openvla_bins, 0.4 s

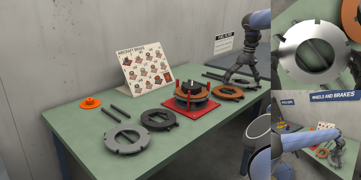R 617 -49 1243, -5 91 40, -100 -4 -4, 152, tips 0 -99 172, 15 92 174, -15 92 173. Base. Camera 513, -4 -91 -41

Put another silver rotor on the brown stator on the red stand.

128 124 126 128 128 128 254 128 128 128 128 128 128 128 128 128 128 128 128
